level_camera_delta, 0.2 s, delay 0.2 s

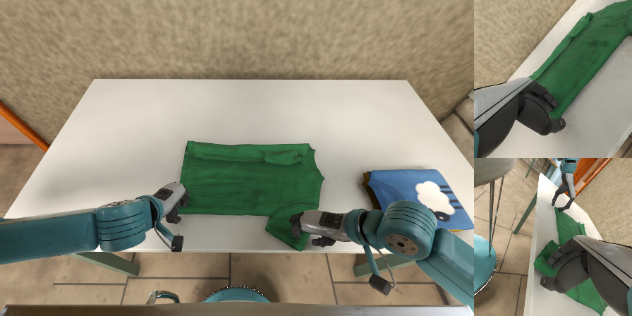R 171 538 147, 0 100 0, -86 0 51, 26, tips 15 26 124, 21 67 125, 4 68 125. L -148 539 215, 0 100 0, -22 0 -98, 27, tips 15 -26 124, 21 -68 125, 4 -67 125. Base. Head 0 54. Camera 1361, 0 81 58, 100 0 0

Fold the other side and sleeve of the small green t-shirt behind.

R500505500500500500499t500499500i500500500m500500500 L500505500500500500501t500501501i500500500m500500500 B500500500
